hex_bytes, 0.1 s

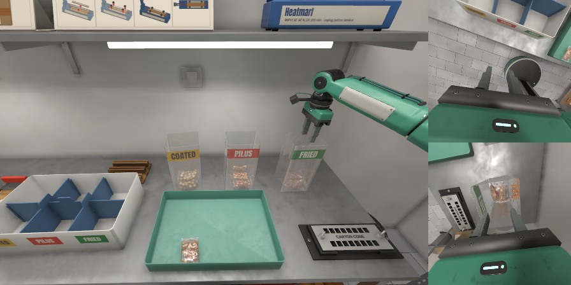R 372 363 578, 0 100 0, -5 0 100, 48. L -506 313 113, -2 99 14, 99 0 17, 36. Base. Head -9 34. Camera 1439, 0 57 82, 100 0 0

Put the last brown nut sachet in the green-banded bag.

8D976D7B17FD8028A08F3800800800800800800AD2800800800800800
